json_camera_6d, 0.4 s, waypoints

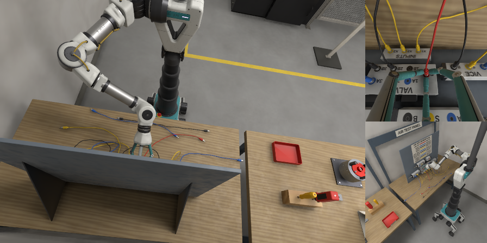R -211 234 992, -17 94 29, 87 28 -41, 14, tips 0 -11 199, 11 6 199, -14 8 199. Base. Camera 1964, 13 -44 -89
{"arm": {"position": [-0.211, 0.234, 0.992], "rotation": [0.470, -0.186, 0.863, 0.867, 0.281, -0.411], "gripper": 0.014, "thumb": [0.000, -0.011, 0.199], "index": [0.011, 0.006, 0.199], "middle": [-0.014, 0.008, 0.199]}, "base": [0.000, 0.000, 0.000]}

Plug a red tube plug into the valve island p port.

{"arm": {"position": [-0.211, 0.235, 0.991], "rotation": [0.469, -0.184, 0.864, 0.868, 0.280, -0.411], "gripper": 0.017, "thumb": [0.000, -0.013, 0.199], "index": [0.012, 0.007, 0.199], "middle": [-0.015, 0.009, 0.199]}, "base": [0.000, 0.000, 0.000]}
